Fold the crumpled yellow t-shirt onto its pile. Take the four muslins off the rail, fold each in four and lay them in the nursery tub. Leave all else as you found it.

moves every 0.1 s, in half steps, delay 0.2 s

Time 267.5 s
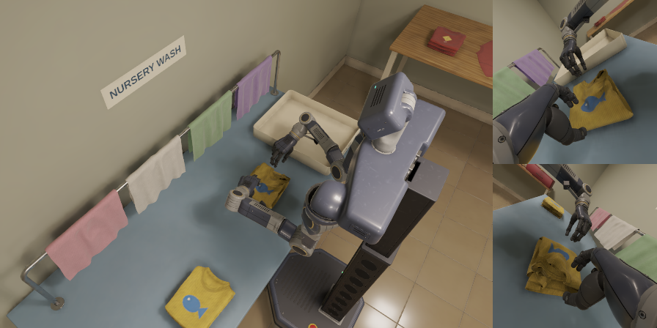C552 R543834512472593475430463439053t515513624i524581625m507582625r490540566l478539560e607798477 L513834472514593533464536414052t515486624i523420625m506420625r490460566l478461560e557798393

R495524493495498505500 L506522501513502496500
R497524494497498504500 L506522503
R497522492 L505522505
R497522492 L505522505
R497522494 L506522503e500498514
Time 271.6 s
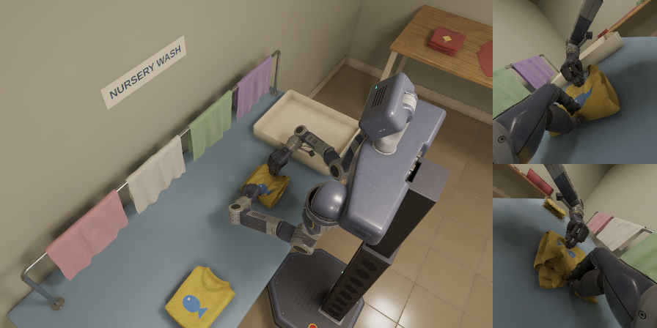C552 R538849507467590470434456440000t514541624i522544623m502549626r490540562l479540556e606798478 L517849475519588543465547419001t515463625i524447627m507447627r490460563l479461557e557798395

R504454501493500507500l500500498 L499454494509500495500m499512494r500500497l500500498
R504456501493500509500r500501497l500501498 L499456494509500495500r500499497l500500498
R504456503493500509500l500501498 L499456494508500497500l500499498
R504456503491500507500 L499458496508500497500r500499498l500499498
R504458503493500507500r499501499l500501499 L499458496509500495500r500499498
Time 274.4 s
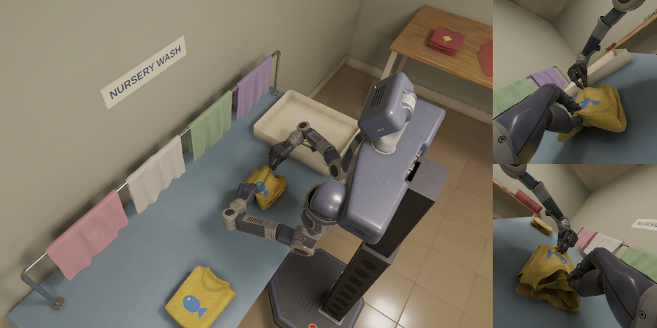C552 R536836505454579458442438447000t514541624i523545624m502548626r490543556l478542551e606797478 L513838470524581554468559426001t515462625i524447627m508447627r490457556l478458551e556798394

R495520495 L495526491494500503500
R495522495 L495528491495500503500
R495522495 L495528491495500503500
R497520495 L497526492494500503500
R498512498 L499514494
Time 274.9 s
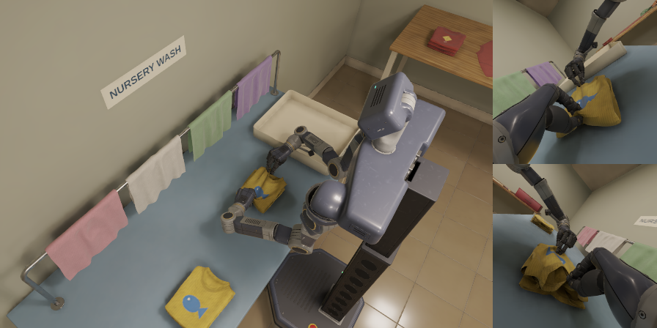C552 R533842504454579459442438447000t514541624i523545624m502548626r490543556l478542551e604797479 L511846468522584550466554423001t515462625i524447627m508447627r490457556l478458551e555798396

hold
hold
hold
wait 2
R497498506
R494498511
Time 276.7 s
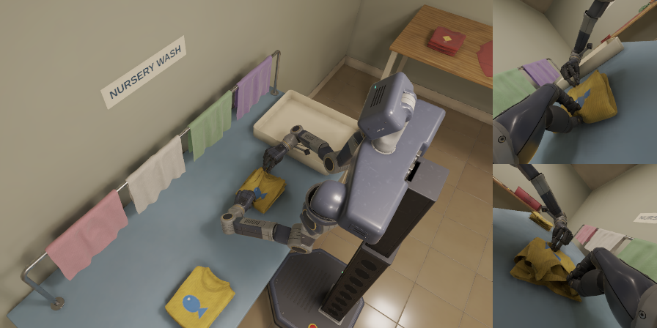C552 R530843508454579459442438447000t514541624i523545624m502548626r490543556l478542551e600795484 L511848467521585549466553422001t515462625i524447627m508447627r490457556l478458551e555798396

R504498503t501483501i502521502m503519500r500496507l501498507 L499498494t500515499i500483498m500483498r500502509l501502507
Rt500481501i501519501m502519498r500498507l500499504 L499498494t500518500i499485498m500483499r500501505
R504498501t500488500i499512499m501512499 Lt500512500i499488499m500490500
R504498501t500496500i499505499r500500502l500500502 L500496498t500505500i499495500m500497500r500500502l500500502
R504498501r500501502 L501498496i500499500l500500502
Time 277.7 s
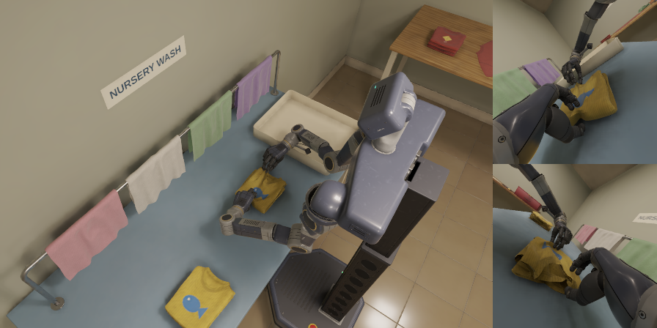C552 R531843510454579459442438447031t515523624i524570625m506570625r490541566l478540559e600795485 L510847466521585548466553422035t515478624i524428625m506428625r490460566l478461560e554798396

Rl501500500
Lt500502500
hold
R504498501 L501498496
R511492512 L492494485
R517484523 L482490473t500501500
R515478520 L482486473t500499500
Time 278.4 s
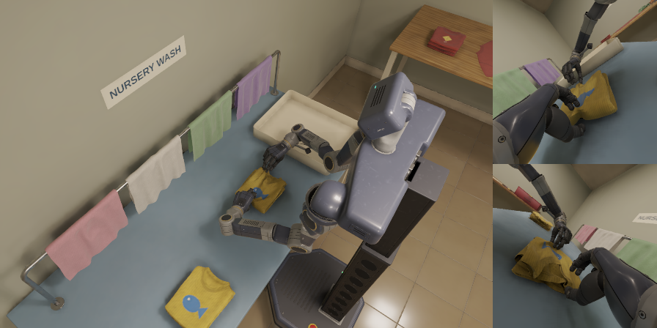C552 R532843511454579459442438447031t515523624i524570625m506570625r490541567l479539559e600795486 L509847465521585548466553422037t515480625i524428625m506428625r490460566l479461560e554798396

R511478510500500498500 L487484480
R507472493508500489500 L491478493496500501500
R503466478517502480500 L489472507494498503500t500499500
R500460460521502477500 L486466516492498503500
R500456443521502477500 L479464523491498505500e488492529
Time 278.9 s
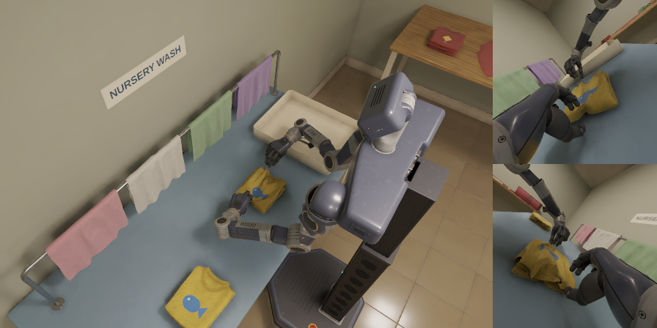C552 R535836513459583462438444445031t515523624i524570625m506570625r490541567l479539559e603796482 L505842461520586547466551421036t515479625i524428625m506428625r490460566l479461560e553797397

R499458435522502475500 L476466527491498505500
R497464431522502475500 L476470527492498503500
R493476430521502477500 L481480522492498503500
R489486432519502478500 L489490519491498505500
R485494433519502478500 L496494516493498505500
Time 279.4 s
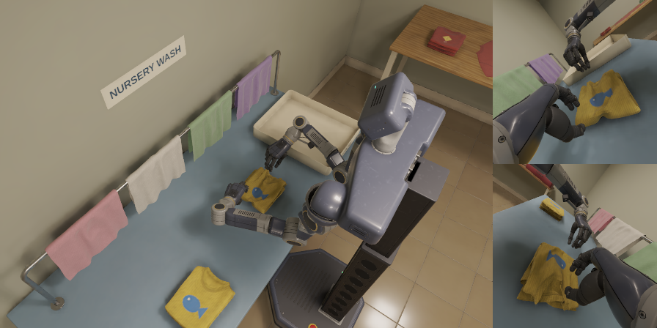C552 R535827498480596483427474437031t515523624i524570625m506570625r490541567l479539559e612799470 L498834467516590540466543416036t515479625i524428625m506428625r490460566l479461560e549795404

R481498433517502478500 L498496516494498503500
R477502430517502480500 L498498516494498501500
R474506428519500480500 L502500516496498501500
R470510423519500478500 L504500515495500503500
R467514421517502478500 L504498515494500503500
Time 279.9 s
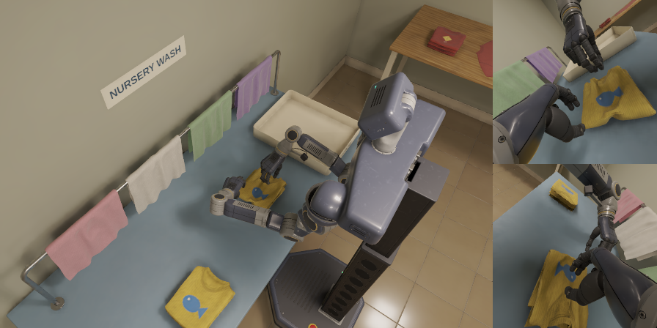C552 R530827480501600501423501436031t515523624i524570625m506570625r490541567l479539559e613799469 L496833472513593534466536413036t515479625i524428625m506428625r490460566l479461560e548794406

R463522416517502478500 L506498515494498503500
R465526420517500480500e444490494 L508498513
R478516453510500489500 L507498507498500502500
R494502483
hold
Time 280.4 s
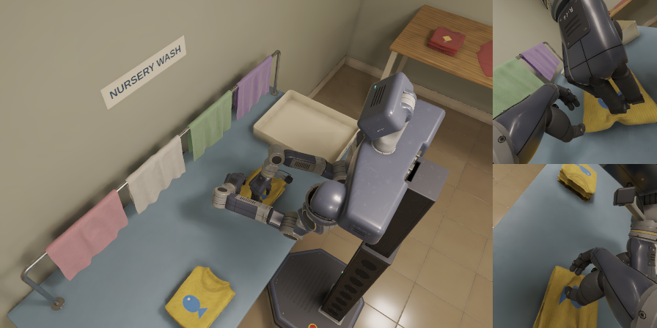C552 R521832459521596517426527439031t515523624i524570625m506570625r490541567l479539559e601797469 L497833476511595529466531411036t515479625i524428625m506428625r490460566l479461560e548794407

hold
R504500503500500500500
R502500500
R502506500t500492500i500509500m500509500 L502504498t500508500i500492500m500492500
R502514500t500490500i500510500m500511500 L502514500
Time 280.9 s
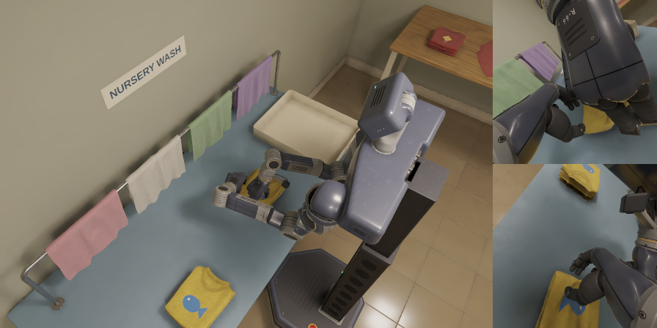C552 R521832459522596517426528439031t515523624i524570625m506570625r490541567l479539559e601797469 L498833476511595529466531411036t515479625i524428625m506428625r490460566l479461560e548794407

R502522500i500508500 L502520500
R502524500 L502520502
R502522500 L504520503
R502522500 L504520501498500500500
R502522498 L502520500
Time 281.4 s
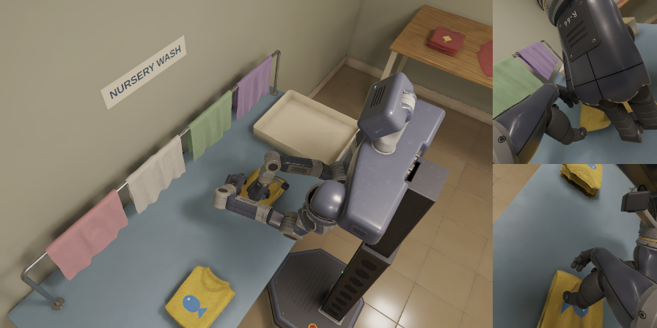C552 R521837459522596517426528439051t515514624i524580625m506580625r490541567l479539559e602798469 L498838476511595529466531411051t515486625i524420625m506420625r490460566l479461560e548794407

R502522498 L502520502
R504524501 L502520500500500502500
R502524500 L502520500
R502522500 L504522501
R502522500 L502520500
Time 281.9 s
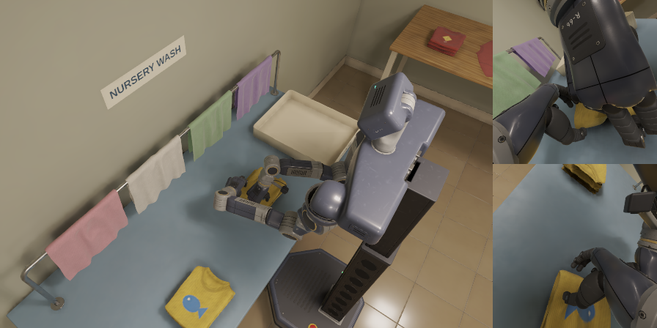C552 R521844459522596517426528439051t515514624i524580625m506581625r490541567l479539559e604798469 L498844477510595528466530411051t515486625i524420625m506420625r490460566l479461560e548794407

R502518500 L502514500
L502506500498500500500
hold
Ri500501500
hold
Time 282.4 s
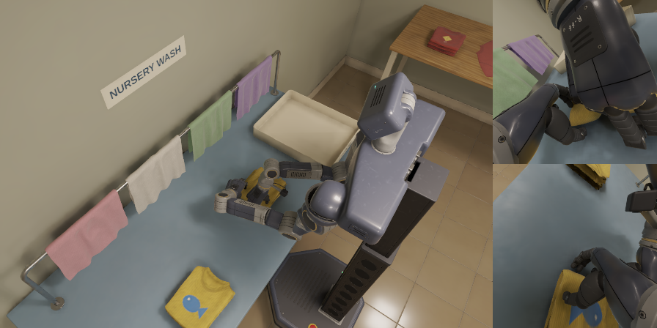C552 R521848459522596517426528439051t515514624i524580625m506581625r490541567l479539559e604798469 L498848477511596527466529411051t515486624i524420625m506420625r490460566l479461560e547794407

Rt500506500i500495500m500496500 Lt500493500i500505500m500505500
R502500500t500505500
Rt500505500i500495500m500496500 L502500500t500494500i500505500m500505500
Rt500504500i500495500m500496500 Lt500495500i500504500m500505500
Rt500504500i500495500m500496500 Lt500496500i500504500m500505500
Rt500504500i500495500m500496500 Lt500496500i500504500m500505500
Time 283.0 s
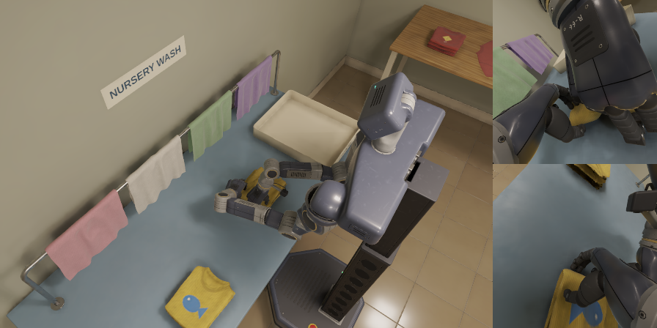C552 R521848459522596517426528439040t515519624i524574625m506575625r490541567l479539559e604798469 L498848477511596527466529411038t515479625i524426625m506426625r490460566l479461560e547794407

Rt500504500i500495500m500496500 Lt500496500i500504500m500505500
Rt500504500i500495500m500496500 L502500498t500496500i500504500m500505500
Rt500504500i500495500m500496500 Lt500495500i500504500m500505500
Rt500505500i500495500m500496500 Lt500495500i500504500m500505500
Rt500505500i500495500m500496501 Lt500495500i500504500m500505500
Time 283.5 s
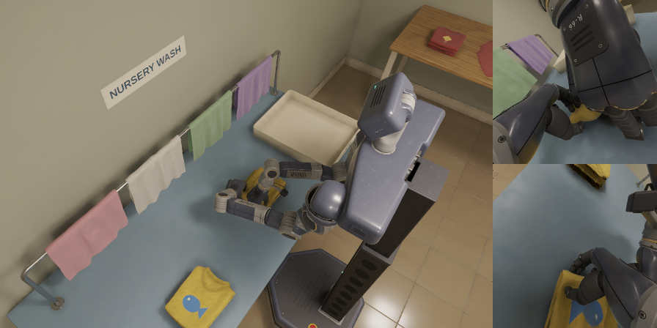C552 R521848459522596517426528439027t515525625i524565625m506569625r490541567l479539559e604798469 L498848477511596527466529411024t515473625i524432625m506434625r490460566l479461560e547794407

Rt500505500i500495500m500496501 Lt500495500i500504500m500505500
Rt500505500i500494500m500495500 Lt500495500i500504500m500505500
Rt500505500i500494500m500494500 Lt500495500i500505500m500505500
Rt500506500i500494500m500494500 Lt500494499i500505500m500506499
Rt500506500i500493500m500494500 Lt500493499i500505500m500506499
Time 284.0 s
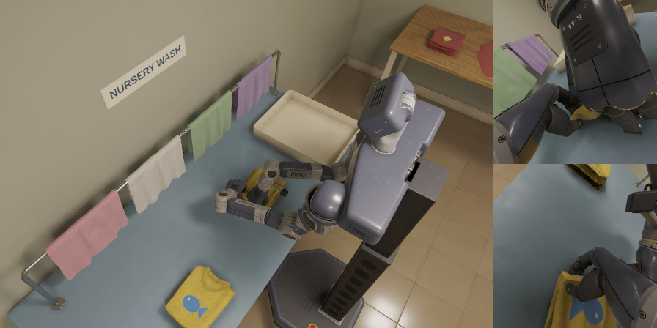C552 R521848459522596517426528439014t515531625i524558626m506562626r490541567l479539559e604798469 L498848477511596527466529411012t515466625i524438625m506441626r490460566l479461560e547794407

Rt500508499i499493499m500494499 Li500505500m500506500
Rt500508499i499491498m500494499 Lt500494500i500506500m500506500
Rt500504499m500494499 Lt500495499i499507499m500507499
Ri499495499m500494500 Lt500497499i499508499m500508499
Ri499498499m500493499 Li499508499m500503499
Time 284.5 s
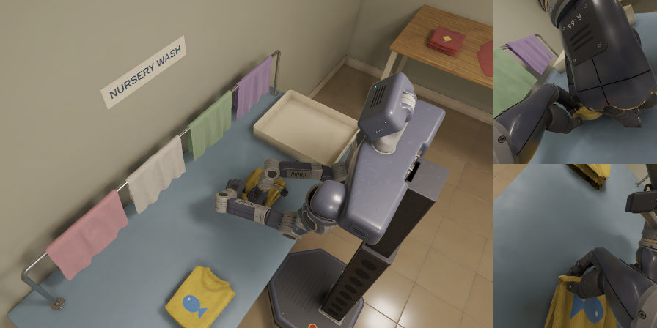C552 R521848459522596517426528439005t514533626i525551626m506555626r490541567l479539559e604798469 L498848477511596527466529411005t515464626i525444626m507446627r490460566l479461560e547794407

Rm500493499 Li499508498m499502498
Rt501512497i499496498m500496497r500500499 Lt501489497i499504498m499506497
Rt502520495i498493498m499494496r500500497l500501498 Lt502482495i498506497m499510496r500499498l500500498
Rt503526492i497491496m499491494l500500497 Lt502476492i497509496m499512494r500500497l501500497
Ri496490496r500500497l501500497 Lt502476492m498512494r500500497
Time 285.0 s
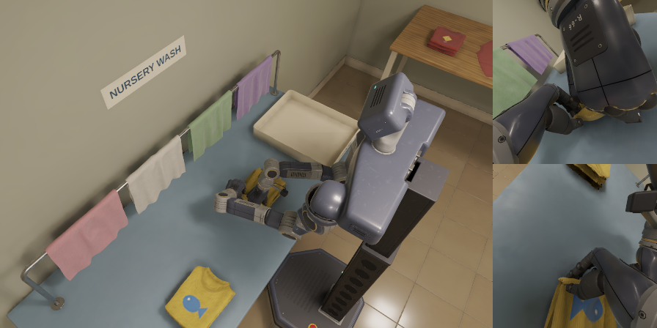C552 R521848459522596517426528439004t514531626i524549625m507552626r490541565l479539559e604798469 L498848477511596527466529411003t515466626i525447626m507448627r490460565l478461559e547794407

Rt502524492r500500497l501500498 L502500500r500500497l501499497
R502502498r500500497l501501498 Lr500500497
Rr500500497l500500498 L502500500r500500497l500500498
R502502500r500500497l500500498 L502502500r500500497l500500498
Rl500500498 Ll500500498
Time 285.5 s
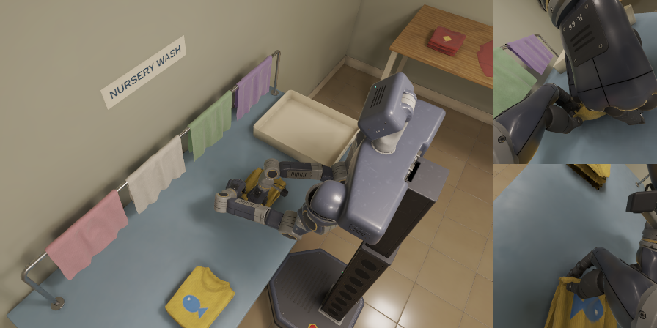C552 R522848459522596517426528439003t514533626i523550626m508552626r490540561l479540555e604798469 L498848477511596527466529411002t514465626i525447626m504448627r490460560l479460555e547794407

Rr500501497l500501498 Lr500499498l500499498
R502502500 L502502500r500499498l500499498
Rl500501499
R502504502r499501499l500501499 L502502500r499499499l500499499
hold
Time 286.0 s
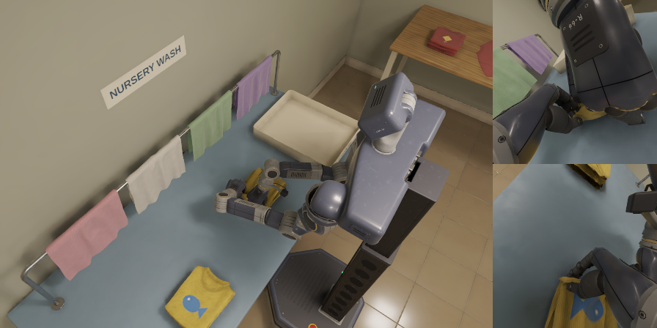C552 R522848459522596517426528439003t514533626i523550626m508552626r490541557l479541552e604798469 L498848477511596527466529411002t514465626i525447626m504448627r490459557l478459552e547794407

L504502501r500498499
R504502501r500501499 L504504501
R504504503
L502504500
hold
L504504501
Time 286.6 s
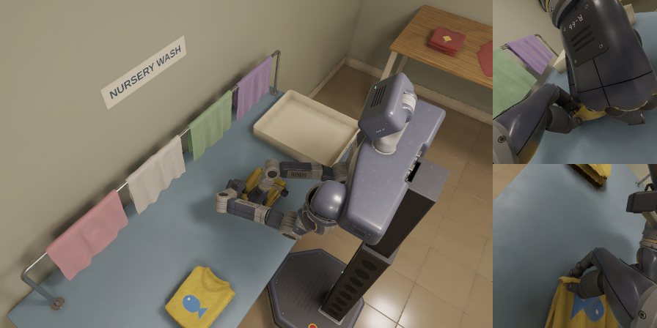C552 R522849459522596517426528439003t514533626i523550626m508552626r490543556l478541551e605798469 L498848477510596527466529411002t514465626i525447626m504448627r490457556l478458551e547794407

R504504503 L504504503
hold
L504504501500500500500
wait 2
R504486503500500502500 L504484501498500500500
R505466505497500504500 L506466503496500501500
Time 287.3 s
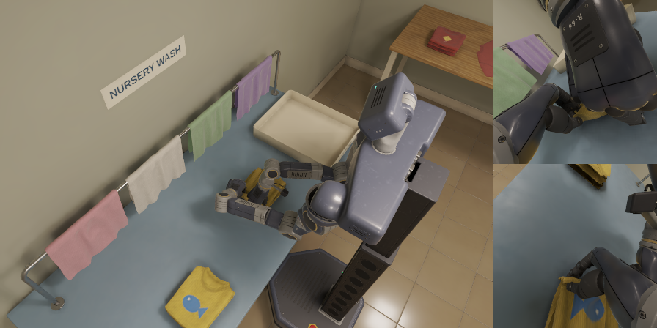C552 R522849460521596517425528439003t514533626i523550626m508552626r490543556l478541551e605798469 L499849478510596527466529411002t514465626i525447626m504448627r490457556l478458551e547794407

R507456507 L507456507
R507454505497500504500 L509452507498500502500
R507454505497500504500 L507452507496500501500e507496511
R509454507498500502500 L507454507496500501500
R509456509498500502500 L509456509496500501500
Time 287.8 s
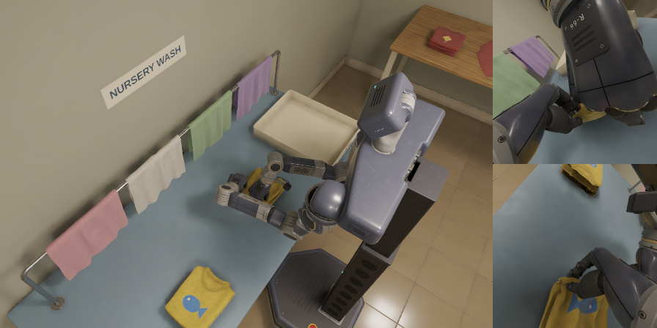C552 R523838461518597515425524439003t514533626i523550626m508552626r490543556l478541551e606798469 L500838479509597524466525410002t514465626i525447626m504449627r490457556l478458551e549794408

R509458511497500504500 L511458512496500501500
R512460514497500504500 L512458516496500501500
R516460518498500502500 L516460518496500501500
R517460521498500502500 L517460521496500501500
R519460523497500504500 L519460523496500501500
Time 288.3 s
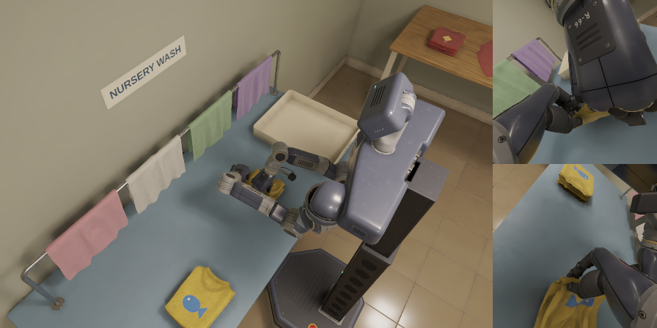C552 R526826465516598513424520438003t514533626i523550626m508552626r490543556l478541551e606798470 L502826483507598520465521409002t514465626i525447626m504449627r490457556l478458551e550793410

R519462523 L519462523496500501500
R517462523498500502500 L519462523496500501500
R515462520498500502500 L515460520496500501500
R516460516497500504500 L514460516496500501500
R512460512497498504500 L512460512496500501500
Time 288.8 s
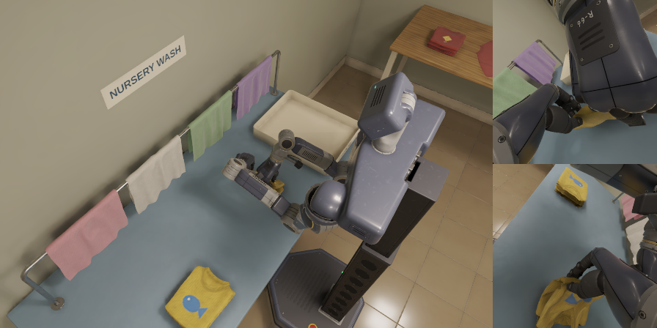C552 R530816472513599511423517438003t514533626i523550626m508552626r490543556l478541551e606798470 L507815489506599516465517408002t514465626i525447626m504449627r490457556l478458551e550791414

R507460507498500502500 L509458507496500501500
R504458503496500501500 L504456503496500501500
R502456500495500503500 L502456500494500503500e494482527
R502456498495500505500 L502456500494500503500
R502456498495500505500 L502454500494500501500
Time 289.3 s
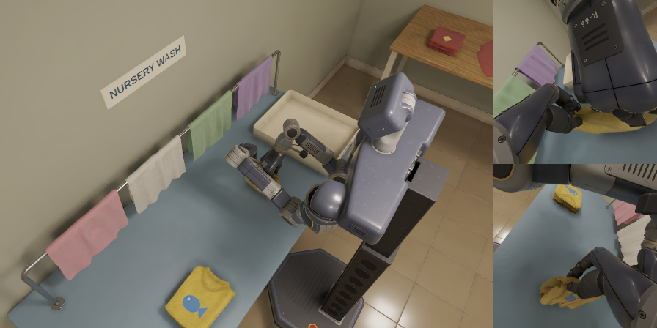C552 R532804474509599507423512437003t514533626i523550626m508552626r490543556l478541551e602797472 L508804491504599511465511407002t514465626i525447626m504449627r490457556l478458551e549788420

R502454498495500505500 L500454498494500503500
R502454500497500506500 L502454498494500503500
R502454498497500506500 L502454500494500501500
R502456498495500503500 L502456500494500501500
R502472498 L502472498
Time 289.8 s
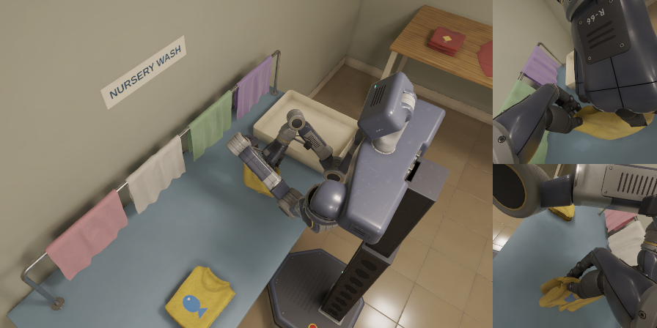C552 R532792474504600503422505437003t514533626i523550626m508552626r490543556l478541551e596795474 L509791491502600505465505406002t514465626i525447626m504449627r490457556l478458551e546782426

hold
hold
hold
hold
R500500498500500502500
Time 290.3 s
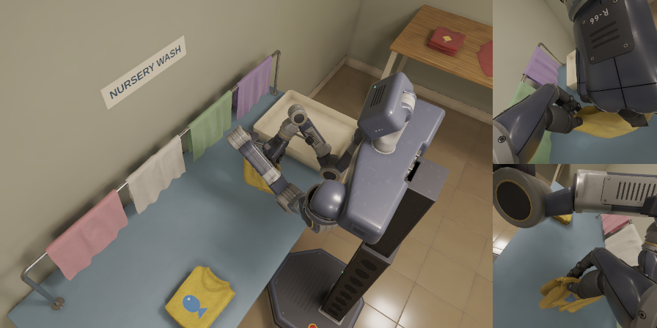C552 R532788474503600502423504437003t514533626i523550626m508552626r490543556l478541551e593794475 L509788491501600503465503406002t514465626i525447626m504449627r490457556l478458551e545781428

hold
hold
hold
R502498498
hold
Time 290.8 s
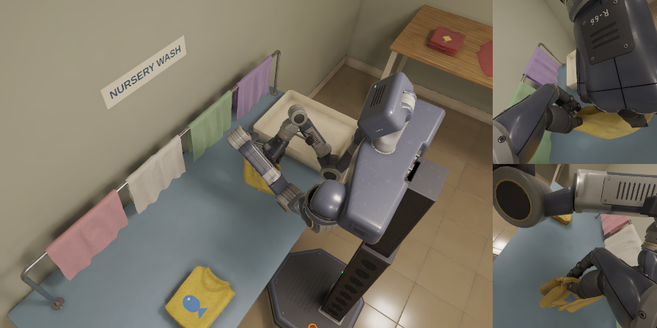C552 R532788474503600502422503437003t514533626i523550626m508552626r490543556l478541551e594795475 L509788491502600503465503406002t514465626i525447626m504449627r490457556l478458551e545781428

hold
hold
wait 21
L500498498
R502490498e496490497 L500490498e502490502
R502476498e496476497 L502476498e502474502
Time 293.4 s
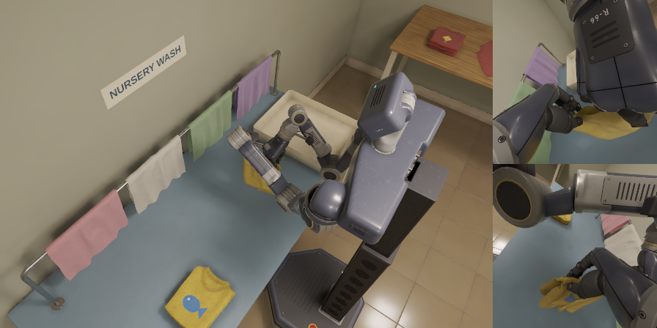C552 R532788474503600502422503437003t514533626i523550626m508552626r490543556l478541551e594795475 L509788491502600503465503406002t514465626i525447626m504449627r490457556l478458551e544781428

R500464498e498464500 L502464498e500462502
R500462498e500460500 L503460496e498460500
R502470498e500468500 L503468496e498468500
R502484498e500484500 L500486498e498484500
hold
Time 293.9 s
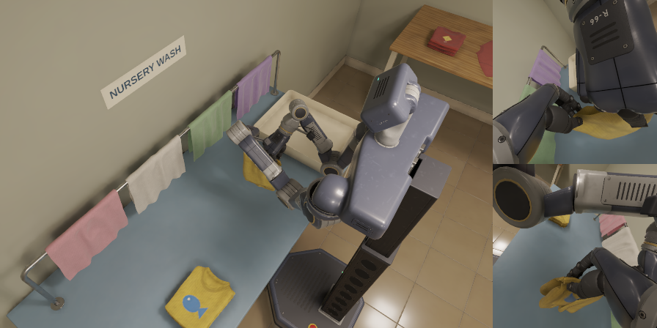C552 R532780474503600502422503437003t514533626i523550626m508552626r490543556l478541551e594786475 L509780491501600503465504406002t514465626i525447626m504449627r490457556l478458551e545772428

hold
hold
hold
hold
B500501500
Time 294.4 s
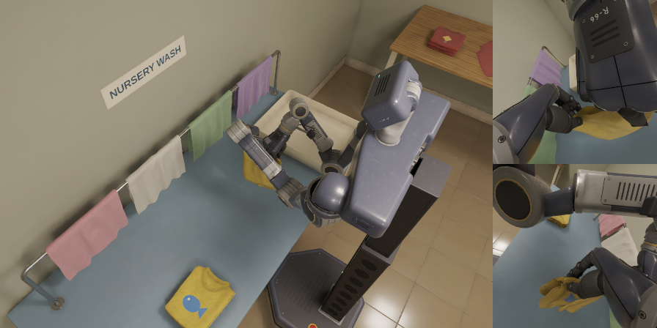C552 R532780474503600502422503437003t514533626i523550626m508552626r490543556l478541551e593786475 L508780491502600503465503406002t514465626i525447626m504449627r490457556l478458551e545772428

B498507500
B496515500
B494524500
R498498488 L498496488 B493533500
B491541499
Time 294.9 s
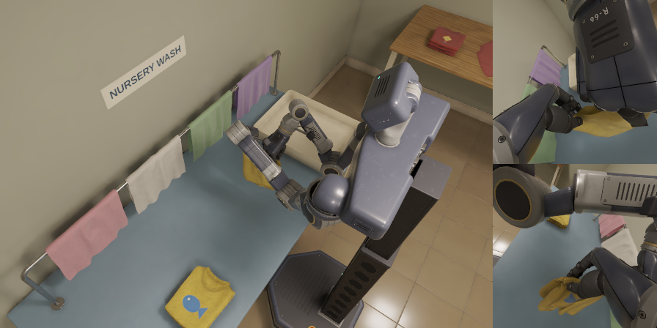C552 R530780469502600501422503437003t514533626i523550626m508552626r490543556l478541551e591786469 L507780487501600503465503406002t514465626i525447626m504449627r490457556l478458551e542772422

B489547499
B487552500
B486557500
B485561499
B485564499
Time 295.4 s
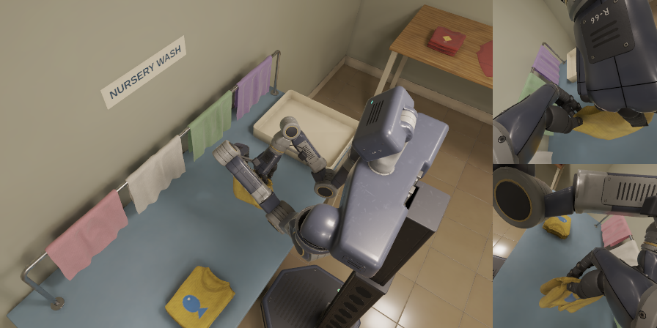C552 R519780442503600502422503437003t514533626i523550626m508552626r490543556l478541551e581786443 L496779460501600503465503406002t514465626i525447626m504449627r490457556l478458551e532772397

B485566500
B484566500
B484564500
B485562500
B486559499
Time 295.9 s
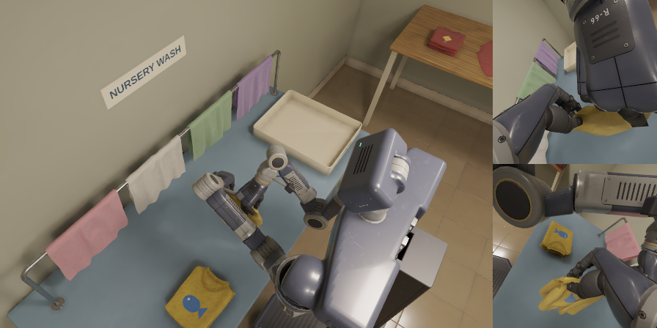C552 R505780407503600502422503437003t514533626i523550626m508552626r490543556l478541551e567786408 L482779425502600503465504407002t514465626i525447626m504449627r490457556l478458551e518772362

B487555499
B489549500
B490542500
B492535500
B494527500
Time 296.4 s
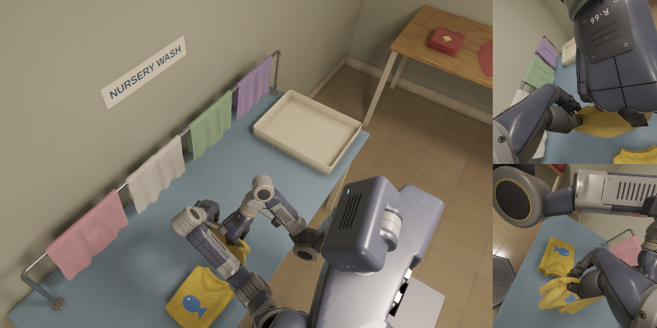C552 R494779379503600502422504437003t514533626i523550626m508552626r490543556l478541551e556786381 L471779397502600503464504407002t514465626i525447626m504449627r490457556l478458551e507772335

B496518499
B497509499
hold
hold
hold
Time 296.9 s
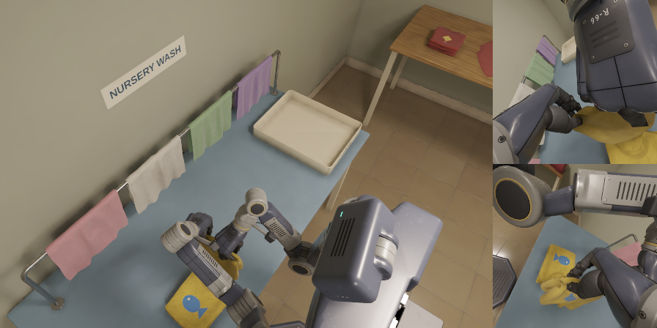C552 R491780371503600502422503437003t514533626i523550626m508552626r490543556l478541551e553786372 L468779389502600503464504407002t514465626i525447626m504449627r490457556l478458551e504772327

hold
hold
hold
hold
hold
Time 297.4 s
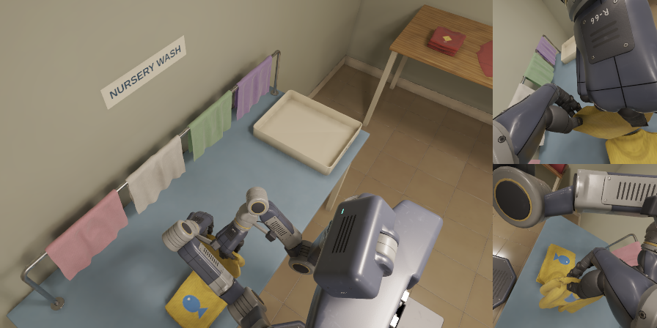C552 R491780372503600502422503437003t514533626i523550626m508552626r490543556l478541551e553786373 L468779390502600503464504407002t514465626i525447626m504449627r490457556l478458551e504772327

hold
R499514494 L499514492
R496528485 L494528485
R493534481502498500500 L491532481
R491532481 L491532481
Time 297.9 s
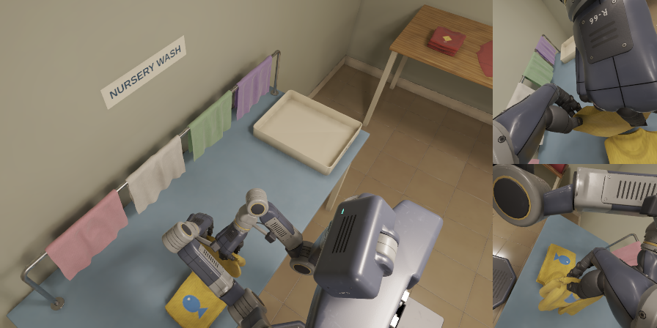C552 R491783371503600502422503437003t514533626i523550626m508552626r490543556l478541551e555787371 L467783389501600503464503407002t514465626i525447626m504449627r490457556l478458551e504774325

R491530481 L489532480502498500500
R489530480502500498500 L489530478504498501500
R487530478503500496500 L487528476
R485526476502500498500 L485528476504500499500
R485524476502500498500 L485526476
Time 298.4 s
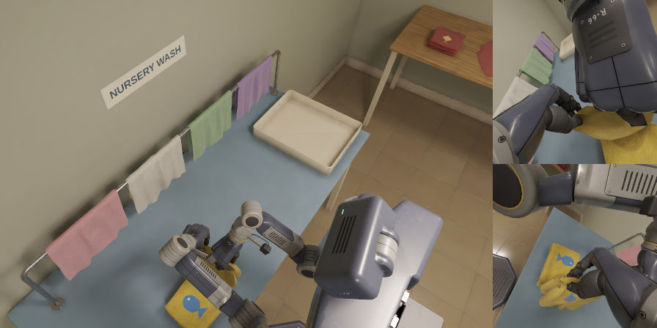C552 R487792366505600504423506437003t514533626i523550626m508552626r490543556l478541551e559788369 L464791383501600505465505406002t514465626i525447626m504449627r490457556l478458551e505778319

R483522473503500496500 L483524473504500499500
R484520472505500497500 L482520471504500499500
R482518471505500497500 L482518471505500497500
R482518471 L482518471506500497500
R480518469502500498500 L482518471
